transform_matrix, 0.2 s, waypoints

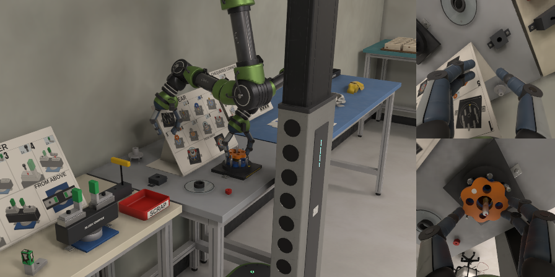R 154 17 82, 1 -1 -100, -52 -85 0, 69, tips 0 -46 145, 12 46 147, -12 34 146. L 351 219 192, 0 0 -100, 65 76 1, 36, tips 0 27 145, 12 -26 146, -12 -26 147. Base. Camera -832 1705 856, 52 -78 -35, -83 -56 0
right matrix: 0.854 -0.520 0.011 0.154 -0.520 -0.854 -0.007 0.017 0.013 0.000 -1.000 0.082; gripper: 0.069; thumb: 0.000 -0.046 0.145; index: 0.012 0.046 0.147; middle: -0.012 0.034 0.146
left matrix: -0.762 0.648 0.003 0.351 0.648 0.762 0.004 0.219 0.000 0.005 -1.000 0.192; gripper: 0.036; thumb: 0.000 0.027 0.145; index: 0.012 -0.026 0.146; middle: -0.012 -0.026 0.147
base: 0.000 0.000 0.000

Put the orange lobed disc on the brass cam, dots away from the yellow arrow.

right matrix: 0.854 -0.520 0.014 0.154 -0.520 -0.854 -0.010 0.018 0.017 0.001 -1.000 0.077; gripper: 0.054; thumb: 0.000 -0.036 0.145; index: 0.012 0.038 0.146; middle: -0.012 0.024 0.145
left thumb: 0.000 0.028 0.145; index: 0.012 -0.026 0.147
